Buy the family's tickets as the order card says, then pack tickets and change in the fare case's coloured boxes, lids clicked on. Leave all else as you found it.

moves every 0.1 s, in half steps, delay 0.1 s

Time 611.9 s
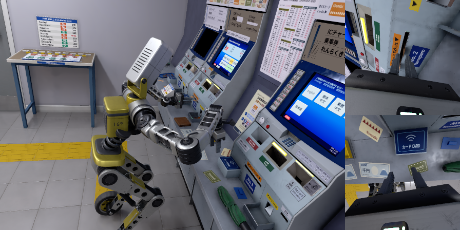C526 R575664498519598508536500407047e531624431 L560672670593500537500600501015e447638669

L500500500
hold
hold
hold
L513500503
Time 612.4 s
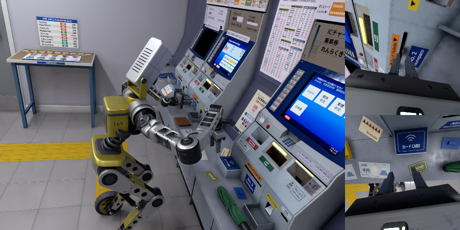C526 R575664498519598508536500407047e531624431 L560672670593500537500600500015e448639669

L524500505
L528500506
L526500507
L517500505
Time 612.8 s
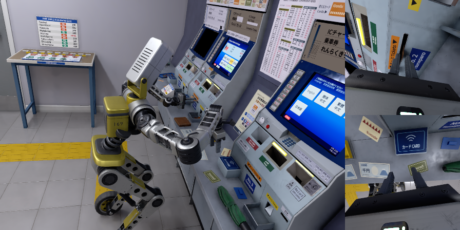C526 R575664498519598508536500407047e531624431 L564672671593500537500600500015e452639669

hold
hold
L498500500500498500485
hold
